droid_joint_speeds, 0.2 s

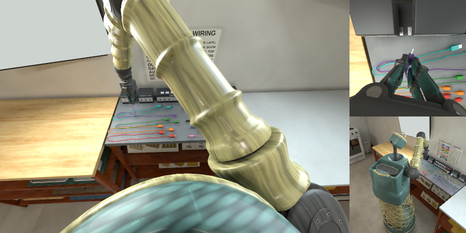R joints 125 -13 3 82 7 -42 47, 849 -51 100, 0 0 -100, -63 -78 1, 11. Torso joints 657. Base. Head -24 49. Camera 122 -32 702, 60 -27 -75, -40 -91 0

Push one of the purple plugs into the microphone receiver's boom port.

[-0.23, 0.00, 0.20, -0.44, -0.34, -0.22, -0.68, 1.00, 0.000, 0.000, 0.000, 0.00, 0.00, 0.00]
